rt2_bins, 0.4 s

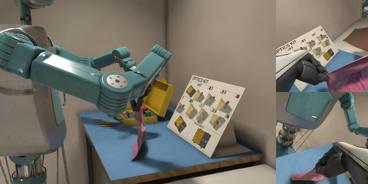R 418 -45 207, -1 0 -100, -58 82 1, 0, tips 13 40 125, 22 49 125, 5 46 124. L 482 156 213, -10 -36 -93, -97 26 0, 0, tips 14 -41 125, 22 -48 125, 6 -47 126. Base. Camera 249 -1112 480, 16 97 -19, 98 -17 -3

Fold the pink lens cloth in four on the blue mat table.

0 157 121 99 128 127 125 255 128 128 128 128 128 128 128 128 128 155 120 101 135 126 127 255 128 128 128 128 128 128 128 128 128 128 128 128
